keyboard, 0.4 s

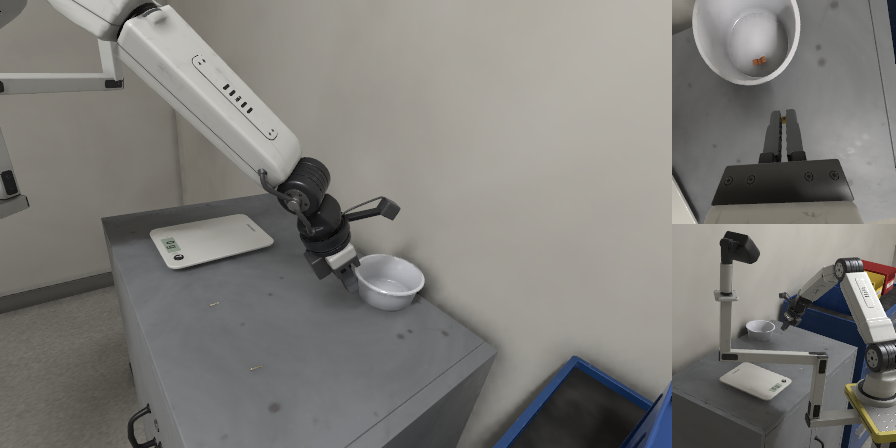R 57 311 441, 42 88 22, 46 0 -89, 5. Camera 389, 5 43 90, 99 -11 0

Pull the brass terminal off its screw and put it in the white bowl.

> d59 r3 w53 k1 e6 j2 x1
